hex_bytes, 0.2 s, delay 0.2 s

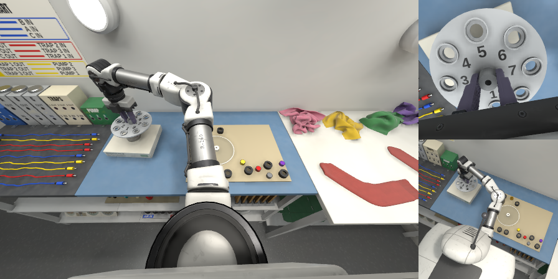R -367 441 489, 1 100 0, 98 -1 -17, 25. Base. Head -2 50. Camera 600, 0 76 64, 100 0 0

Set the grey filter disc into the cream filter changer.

7FD7CD8577F88077DEE07800800800800800
